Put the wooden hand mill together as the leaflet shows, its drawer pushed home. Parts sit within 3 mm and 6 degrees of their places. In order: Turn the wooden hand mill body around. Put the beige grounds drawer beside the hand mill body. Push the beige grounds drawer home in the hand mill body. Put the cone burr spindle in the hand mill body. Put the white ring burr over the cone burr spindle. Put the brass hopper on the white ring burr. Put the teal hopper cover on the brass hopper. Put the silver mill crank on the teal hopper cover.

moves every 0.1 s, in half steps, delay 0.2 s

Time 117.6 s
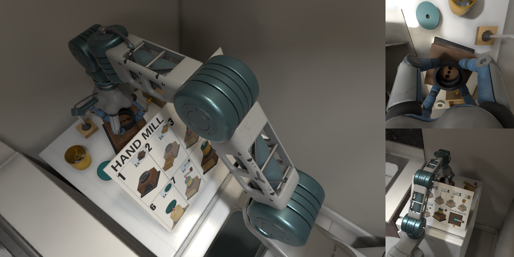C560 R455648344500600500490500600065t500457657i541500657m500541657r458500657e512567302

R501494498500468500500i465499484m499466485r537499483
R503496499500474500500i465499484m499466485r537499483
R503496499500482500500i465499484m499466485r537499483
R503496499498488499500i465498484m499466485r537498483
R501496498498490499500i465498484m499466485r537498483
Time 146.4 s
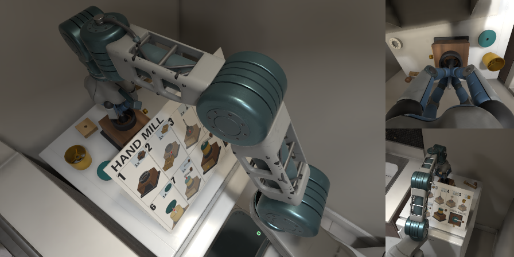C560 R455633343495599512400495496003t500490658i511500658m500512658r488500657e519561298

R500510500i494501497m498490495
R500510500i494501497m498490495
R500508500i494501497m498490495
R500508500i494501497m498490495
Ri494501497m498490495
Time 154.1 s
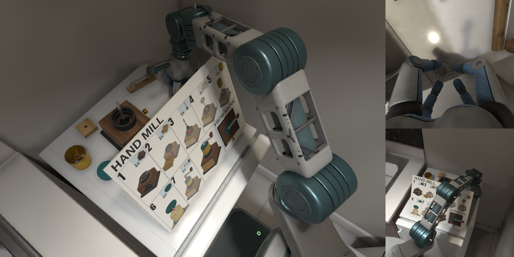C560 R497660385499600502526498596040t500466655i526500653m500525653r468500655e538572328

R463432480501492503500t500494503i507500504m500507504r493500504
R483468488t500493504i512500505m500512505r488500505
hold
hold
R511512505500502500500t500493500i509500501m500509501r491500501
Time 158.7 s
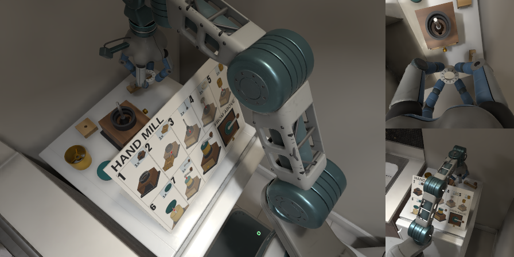C560 R472624363492600505512496599040t500470657i528500657m500529657r470500657e531562312

R451496438503488503500
R462504451503488503500
R478504469503488503500
R487504484502492501500
R493502491502496501500
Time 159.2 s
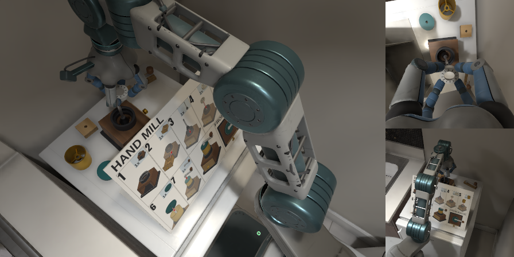C560 R457621346489599507502493600040t500470657i528500657m500529657r470500657e525560302

R496502494
R499500497
hold
hold
R500512500496498498500
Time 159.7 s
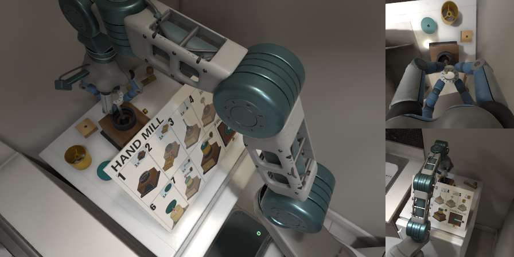C560 R455621343488599508498492600040t500470657i528500657m500529657r470500657e525559301

R500524500493498495500
R499536502491500490500
R499542502490500487500
R497550501491500490500
R499554502494500493500
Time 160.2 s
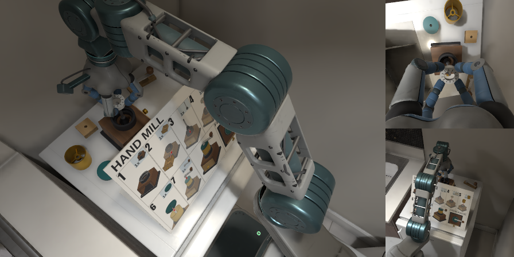C560 R455627343493600503497497600040t500470657i528500657m500529657r470500657e522562303

R500552500497500497500
R501544498
R500530500500500500500
R500518500
R500508500
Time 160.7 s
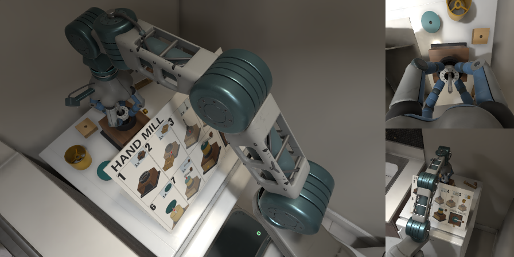C560 R455640343498600499497501600040t500470657i528500657m500529657r470500657e517567306

hold
R500500500
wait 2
R502500501
R501500503
R501500503
Rt500503499i495501498m500495498r505501499
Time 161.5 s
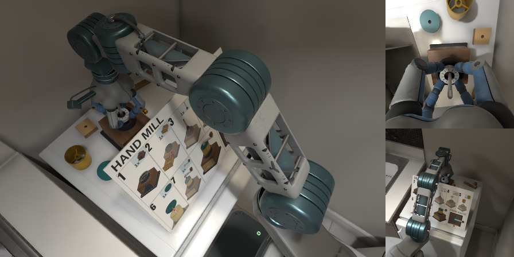C560 R455642343497600499497501600040t500470657i528500657m500529657r470500657e517567306

Rt500501500i498500500m500498500r502500500
R502498501t500499500i501500500m500501500r499500500
R502496501t500497500i503500500m500504500r496500500
R502496501t500495500i505500500m500506500r494500500
R500496500t500490500i512500500m500511500r489500500
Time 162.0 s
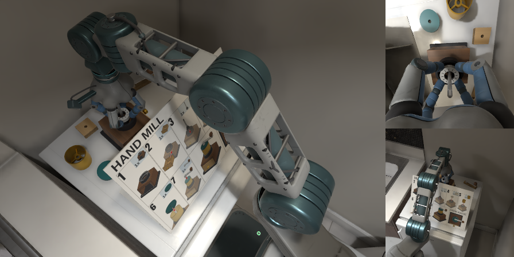C560 R455642343498600499497501600042t500469657i530500658m500530657r469500657e517567306

Ri510500500r492500500
hold
hold
R500480500
R498458499t500494500i507500500m500507500r493500500
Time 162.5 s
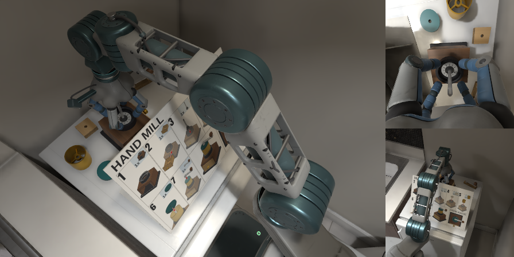C560 R455641343497600499497501600063t500459657i541500657m500541657r459500657e517567306

R492432492501498503500t500491500i509500500m500509500r491500500
R481420483502496505500
R460436466504492506500
R439464450505490509500e475504476
R428500439507490509500e474508469
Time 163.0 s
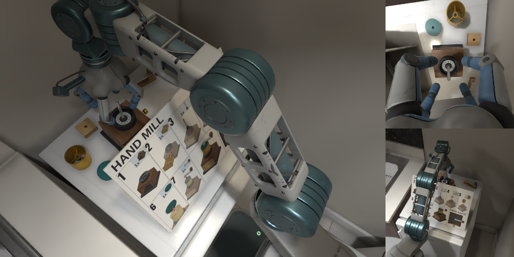C560 R452626341495600500495499600080t500450657i549500657m500549657r451500657e517565305

R430528440507492509500
R435548444507490509500
R438560447509490510500
R446570453509490510500
R455574459509490510500
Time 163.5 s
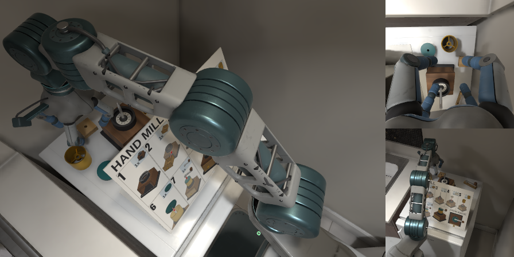C560 R433631326486599505486493599081t500450657i550500657m500550657r450500657e510567297

R467566471509490510500
R480550481509490510500
R491532490507492509500
R496520494504494506500
R497512497
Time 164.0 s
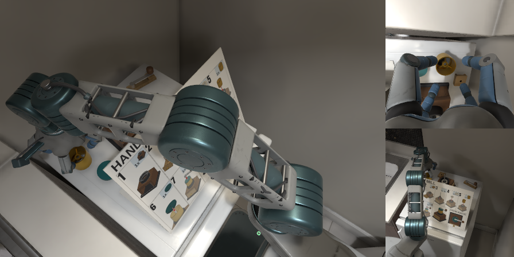C560 R424647318477597511478484596081t500450657i550500657m500550657r450500657e506569291

R498508499
hold
hold
hold
R500512500502500501500
R501526498
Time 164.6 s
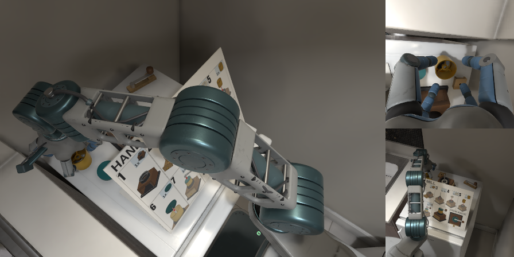C560 R423649317475596512476482596081t500450657i550500657m500550657r450500657e506569290

R501538498
R500540500
R500536500
R501528498t500505500i494500500m500494500r505500500
R500516500t500511500i488500500m500488500r511500500
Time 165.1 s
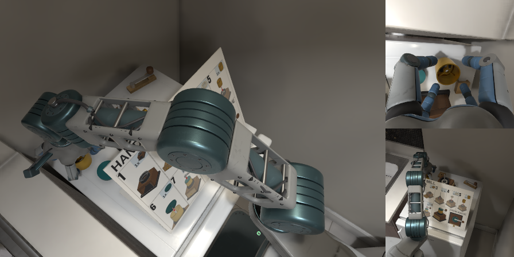C560 R423657317475596513476481595081t500450657i550500657m500550657r450500657e505571291

Rt500511500i488500500m500488500r511500500
Rt500511500i489500500m500489500r511500500
R500500500t500502500i496500499m500496499r504500500
Rt500503499i493500498m500493498r507500498
Rt500506497i490500496m500489496r511500496
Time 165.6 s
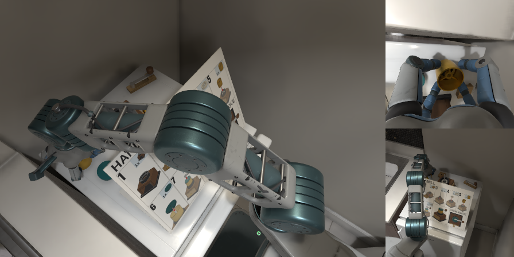C560 R423661317475596513476481595058t500461657i538500657m500538657r460500657e504572291

R501498498
R501484498
R500466500t500505499
R501442503500502500500
R502420505500504500500
R508406508500504500500
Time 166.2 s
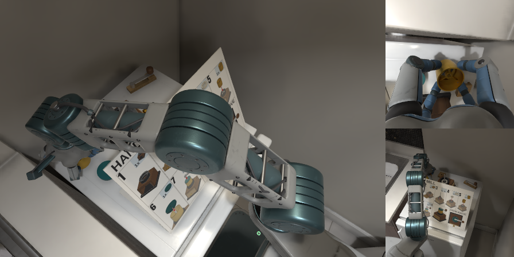C560 R423657317475596513476481595056t500462656i536500656m500537657r461500657e505571291

R513402510500506500500
R522404516500506500500
R530408521501506498500
R541412531501506498500
R550422535500506500500
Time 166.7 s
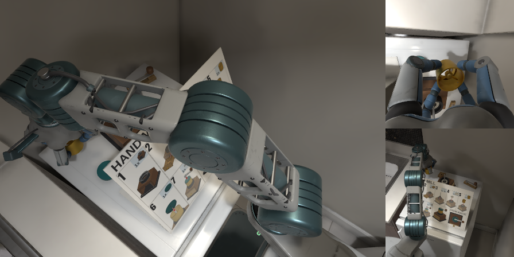C560 R426634319475596514481481596056t500462657i536500656m500537657r461500657e510564289

R562436544500506500500e549480519
R569450551500506500500
R573468559500506500500
R570486560499508497500
R559498551499506497500
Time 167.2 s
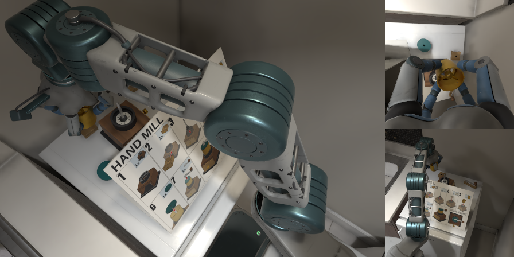C560 R440615330476596515486481597056t500462657i536500656m500537657r461500657e522558292

R542504540500506500500
R527506524500506500500
R516504513
R508502508
R504500506i492499498m499491497r511499497
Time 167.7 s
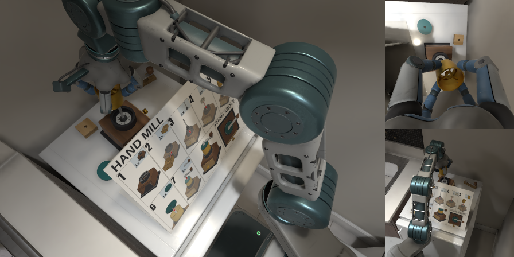C560 R454614342477596516492481598056t500462657i536500656m500537657r461500657e532555296

hold
hold
hold
R502512501
R501524503499502497500
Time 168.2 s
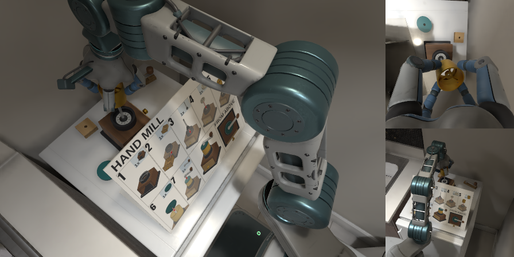C560 R455614343478596516492481598056t500462657i536500657m500537657r461500657e533555297

R501532503
R499532502
R502526501
R500518500
R501512498
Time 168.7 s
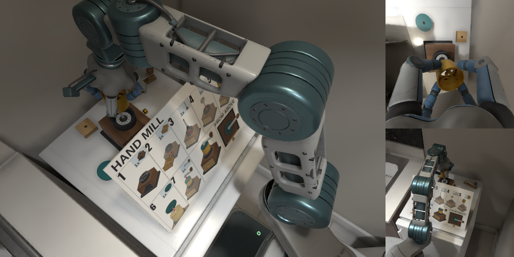C560 R456622344479596516493482598056t500462657i536500657m500537657r461500657e532556298

R501506498
hold
Ri492499498m499491498r511499497
Ri492499498m499491498r511499497
Ri492499498m499491498r511499497
Ri493499498m499492497r510499497
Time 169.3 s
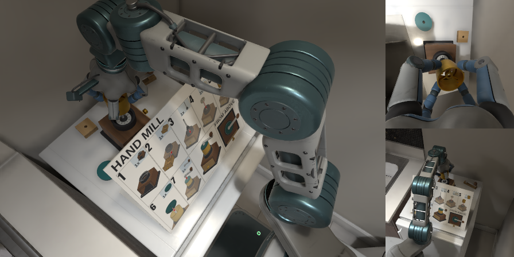C560 R456624344479596516493482598056t500462657i536500657m500537657r461500657e532556298

R498504499500498500500t500504499i494499499m499493498r509499498
R498512499i495499499m499494498r508499498
R501518498t500503499i496499499m499495499r507499498
R501522498i496499499m499495499r507499498
R500532500i497499499m499496499r506499498
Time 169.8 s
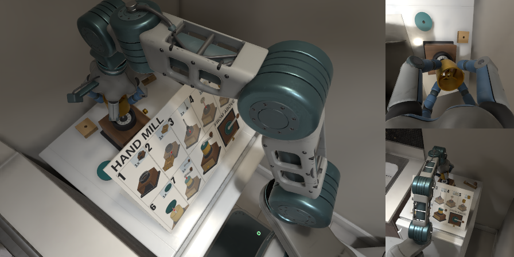C560 R455626343479596516492482598056t500462657i537500657m500537657r461500657e532556298

R502544501i497499499m499495498r506499498
R502538501i497499499m499496498r506499498
R500528500i497499499m499496499r506499498
R500520500t500502499i497499499m499496499r506499498
R500516500i497499499m499496499r506499498
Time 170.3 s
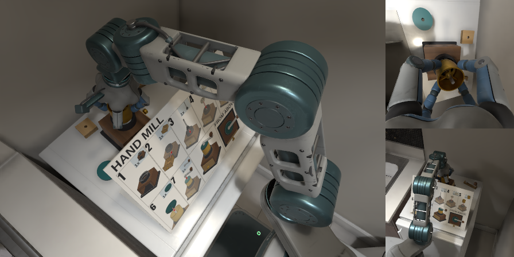C560 R455636343479596516492482598057t500462657i537500657m500538657r461500657e531557299

R500508500i497499499m499496499r506499498
Ri497499499m499496499r506499499
Rt500502500i497499499m499496499r506499499
Ri497499499m499496499r506499498
Ri498499500m499497500r504499499
Rt500501500i499500500m500499500r501500500
Rt500499500i501500500m500501500r499500500
Rt500497500i503500500m500503500r497500500
Rt500494500i505500500m500505500r495500500
Rt500492500i509500500m500509500r492500500
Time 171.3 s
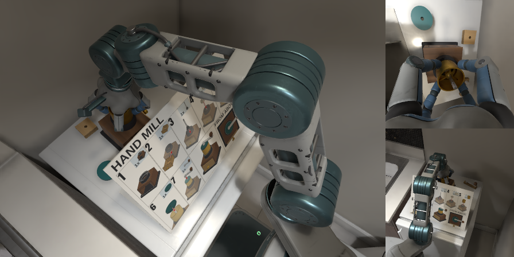C560 R455638343479596516492482598059t500461657i538500657m500539657r460500657e531557300

Ri508500500m500507500
Rt500496500
R500496500t500498501m500502500
R500478500
R501458498
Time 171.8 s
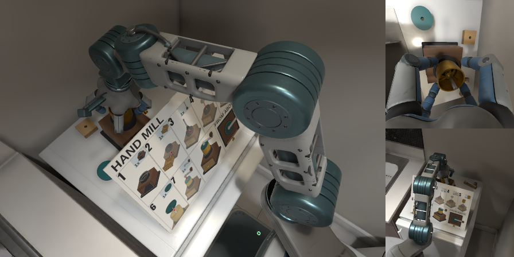C560 R455638343479596516492482598076t500452657i548500657m500548657r452500657e530557300

R496438490
R489430474
R478448445499498497500
R470478418498496495500
R464514406495494491500
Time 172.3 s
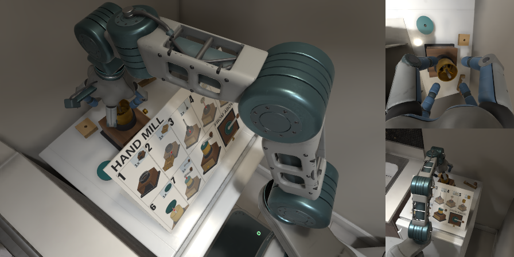C560 R454624339479596516492482598078t500451658i548500657m500548657r452500657e532555297

R467542410493494491500
R472566423493492491500e466516488
R478578434495492491500
R485590452493492491500
R490596463493492491500
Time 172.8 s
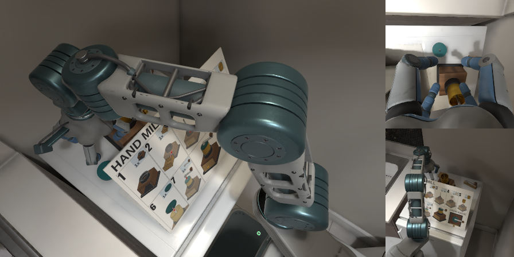C560 R445633317485598510485488598078t500451658i548500657m500548657r452500657e524556289

R495586481492492492500
R499566491492494492500
R503542499494494493500
R500524500495494496500
R499512502
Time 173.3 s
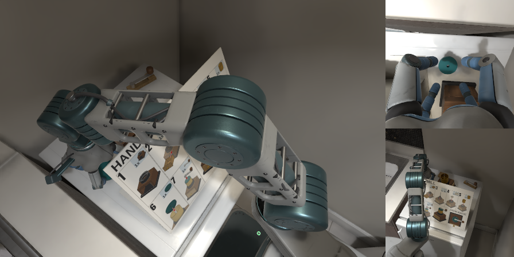C560 R444655309494600503478495597078t500451658i548500657m500548657r452500657e514563290

R501508503
R502504501
hold
R500500500
hold
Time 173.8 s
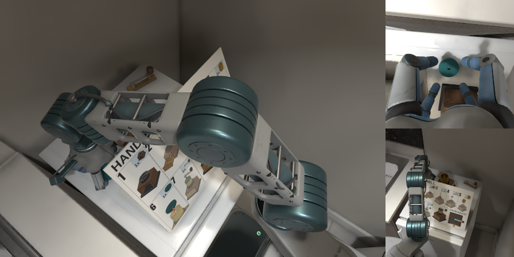C560 R444658310495600502476497597078t500451658i548500657m500548657r452500657e512565291

R500502500
R500510500501500498500
R500522500
R500532500
R502536501500502500500
R502530501
R500524500501500498500t500506500i495500500m500494500r505500500
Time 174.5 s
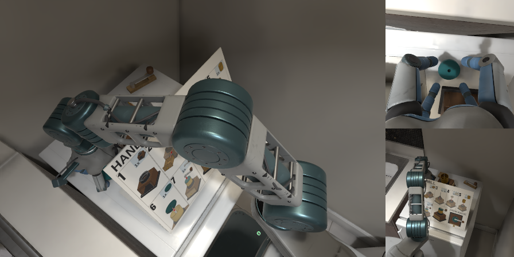C560 R444662310496600502476497597078t500451658i548500657m500548657r452500657e510567291

R500514500t500512500i488500500m500488500r511500500
R500506500500500500500t500512500m500488500r511500500
Rt500505500i495500500m500495500r509500500
Rt500504500i496500500m500496500r504500500
Rt500502500i498500500m500498500r501500500
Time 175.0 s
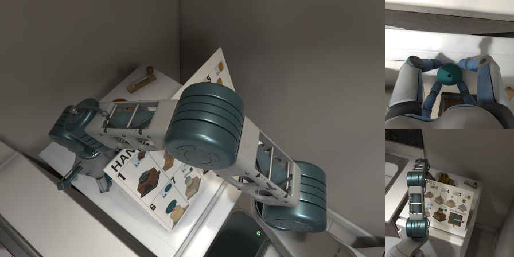C560 R444667310496600502476497597058t500462658i539500657m500539657r460500657e508569292

Rt500505498i493500498m500493498r505500498
R500498500t500507497i491500497m500490497r508500497
R500488500t500506498
R500472500i493500498r507500498
R497452501500502500500
R497432503
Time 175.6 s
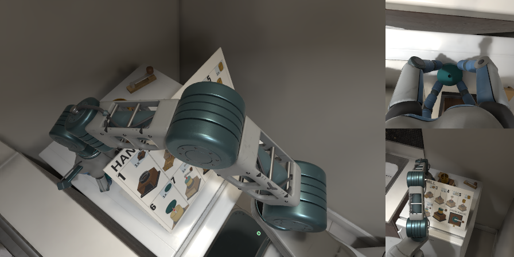C560 R444667310496600502476497597054t500464657i537500657m500537657r463500657e509568292

R496416505500504500500
R496406509500506500500
R497402516500506500500
R499402523500504500500e514492504
R502406536502504501500e509498510
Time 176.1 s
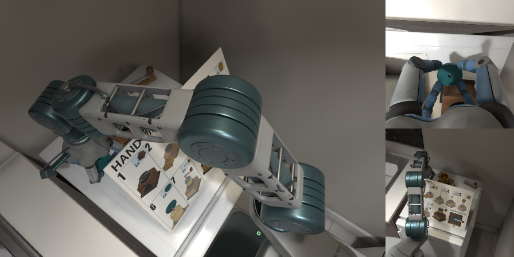C560 R443648311496600502479497598054t500464657i537500657m500537657r463500657e513563290

R507412549502506501500e502500512
R513426560500506500500
R521444572500506500500
R531472585
R539494586500504500500
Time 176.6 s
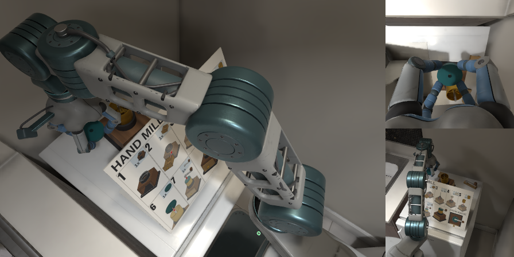C560 R445623321495600503484496599054t500464657i537500657m500537657r463500657e515562293

R536508570502506501500
R529512549502506501500
R518512529502504501500
R510508517500504500500
R507504509
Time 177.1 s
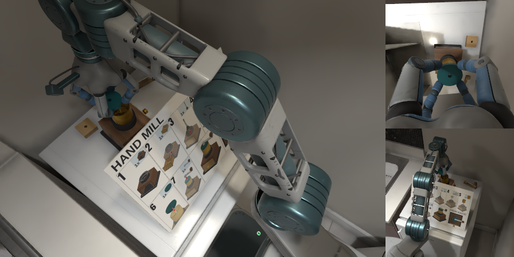C560 R454621341494600504488496599054t500464657i537500657m500537657r463500657e519563301

R505502504
R503502503
hold
hold
hold
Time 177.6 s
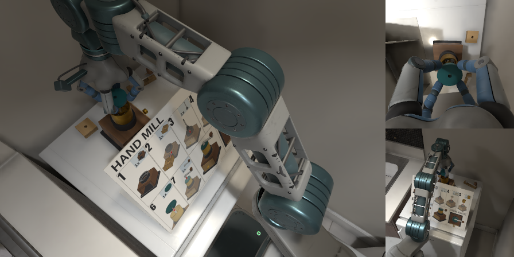C560 R455622343495600504490496599054t500464657i537500657m500537657r463500657e520563302

R499506497
R499512497501500498500t500504499i494501499m500493498r505501499
R498512499
R498512499499498497500i495501499
R500518500m500494498r504501499
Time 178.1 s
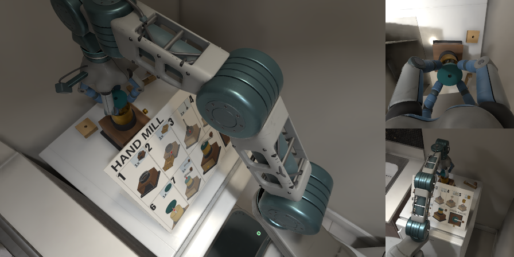C560 R455624343495600504490495599055t500464657i537500657m500537657r463500657e519563302

R500524500
R500524500t500503499r504501499
R500522500r504501499
R500518500r504501499
R500512500
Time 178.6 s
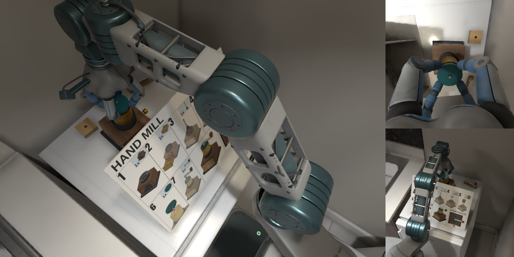C560 R455629343496600504489496599055t500463657i537500657m500537657r463500657e519564303

R500506500
hold
Ri496501498r504501499
Rr504501499
Rt500502500i497501499m500496499r503501499
R500500500t500501500i499500500m500499500r501500500
Rt500499500i501500501m500501500r499500500
Rt500497500i503500500m500503500r497500500
Rt500495500i505500500m500505500r495500500
Rt500491500i508500500m500508500r491500500
Rt500493500m500506500r494500500
